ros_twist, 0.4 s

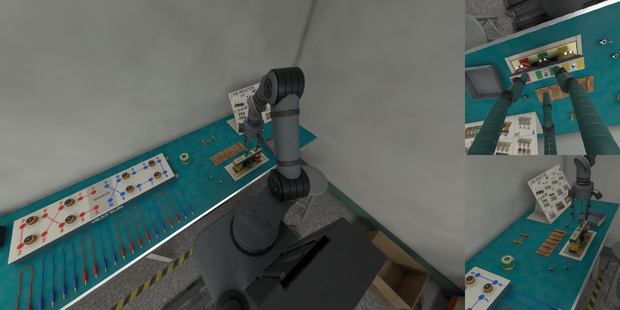R 413 -290 146, 2 -1 -100, -44 90 -2, 64. Camera 1 126 828, 50 -35 -79, -58 -82 0

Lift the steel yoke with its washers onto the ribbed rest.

twist: {linear: {x: -0.020, y: 0.019, z: 0.000}, angular: {x: -0.01, y: 0.00, z: 0.14}}
gripper: {position: 0.064}
